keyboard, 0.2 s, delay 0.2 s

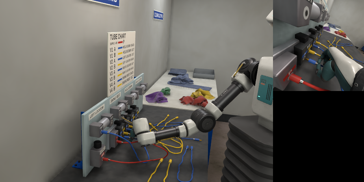R -9 617 1232, -31 91 29, 26 -21 94, 0, tips 16 38 107, 19 52 108, 6 45 63, -10 43 56, -22 42 51. Base. Camera 1510, 1 26 96, 100 -3 0

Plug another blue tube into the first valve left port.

> a4 w1
